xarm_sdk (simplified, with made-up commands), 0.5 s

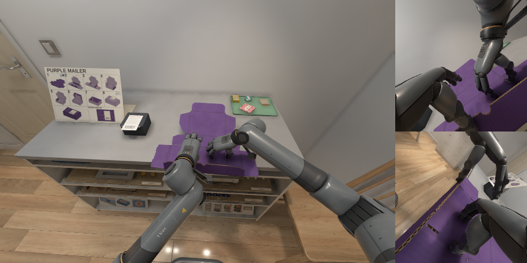R 550 -76 871, 15 -1 -99, 5 100 -1, 55, tips 17 11 124, 27 82 125, 6 83 124, -16 83 121. L 518 31 937, 49 -6 -87, -87 9 -49, 96, tips 17 14 121, 29 -106 123, 6 -107 125, -18 -107 121. Base. Camera 127 4 1450, 70 4 -71, 5 -100 0
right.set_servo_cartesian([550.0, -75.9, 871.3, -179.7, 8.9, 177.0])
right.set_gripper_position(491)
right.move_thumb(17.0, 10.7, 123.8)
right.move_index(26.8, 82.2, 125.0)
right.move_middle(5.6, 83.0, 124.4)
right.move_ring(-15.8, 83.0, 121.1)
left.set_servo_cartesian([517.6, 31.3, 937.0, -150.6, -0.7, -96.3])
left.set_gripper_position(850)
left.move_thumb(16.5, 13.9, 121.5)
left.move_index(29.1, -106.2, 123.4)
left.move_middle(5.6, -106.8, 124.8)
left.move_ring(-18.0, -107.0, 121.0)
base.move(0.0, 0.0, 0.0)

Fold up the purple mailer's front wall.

right.set_servo_cartesian([548.9, -77.1, 858.9, -178.1, 8.4, 177.4])
right.set_gripper_position(510)
right.move_thumb(17.1, 10.6, 123.8)
right.move_index(27.7, 86.8, 125.0)
right.move_middle(5.6, 83.1, 124.4)
right.move_ring(-16.1, 82.8, 121.1)
left.set_servo_cartesian([551.7, 34.6, 917.4, -156.6, -0.1, -91.4])
left.set_gripper_position(827)
left.move_thumb(16.8, 6.3, 124.0)
left.move_index(28.1, -99.2, 125.4)
left.move_middle(5.6, -103.8, 124.8)
left.move_ring(-18.0, -104.0, 121.0)
base.move(0.1, 0.0, 0.0)
